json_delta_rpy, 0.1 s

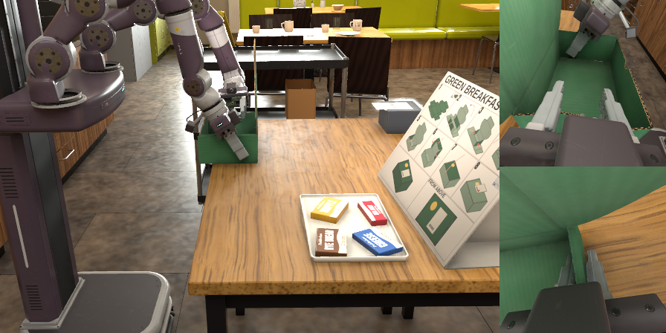R 508 -118 32, 50 -3 -86, 0 -100 4, 15. L 472 92 79, 2 -96 -29, -100 1 -9, 52. Base. Camera 559 -1409 520, -2 92 -38, 100 2 -2

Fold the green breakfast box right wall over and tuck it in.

{"right": {"position": {"x": 0.1, "y": -0.3, "z": -1.6}, "grip": 0.13}, "left": {"position": {"x": -0.4, "y": 0.1, "z": 0.2}, "grip": 0.57}}
